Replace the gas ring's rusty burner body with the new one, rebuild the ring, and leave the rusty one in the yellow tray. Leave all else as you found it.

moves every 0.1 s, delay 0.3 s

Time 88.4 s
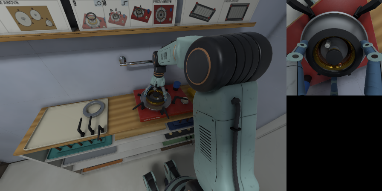C545 R527615371501600500432500573141t500421648i568540647m433538647e540522291 E477545

R455491481
R453497480
R453499480
R452499480
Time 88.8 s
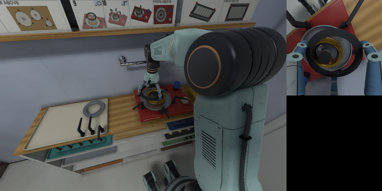C545 R514607365501600500432500573141t500421648i568540647m433538647e538519286 E477545

R452499480t499518504i475485505m525485504
R452500480
R452501480
R455505481
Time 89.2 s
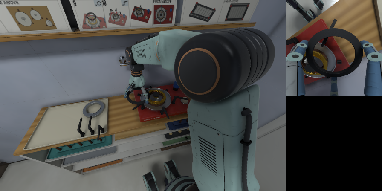C545 R493606357501600500432500573141t500421648i568540647m433538647e533519283 E477545

R460510483
R476521489500500500500
R492529497
R500533500
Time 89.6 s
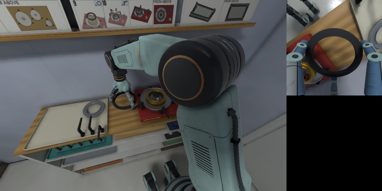C545 R473608348501600500432500573141t500420647i568539647m433538647e526521283 E477545

R502533500
R501533500
R500532500
R500529500
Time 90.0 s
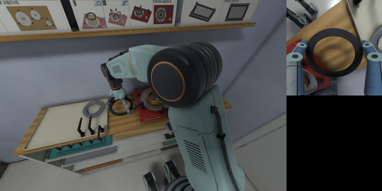C545 R469621347501600500432500573141t500420647i568539647m433538647e521524286 E477545

R500523500
R501513499
hold
R500499500t499518504i476485505m525484504
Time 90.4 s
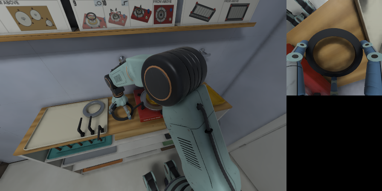C545 R469634347501600500432500573141t500420647i568539647m433538647e518528290 E477545

Rt499518504
Rt499518504
R500501500t499519504
R500504500t499519504
R500505500500500501500t499518504
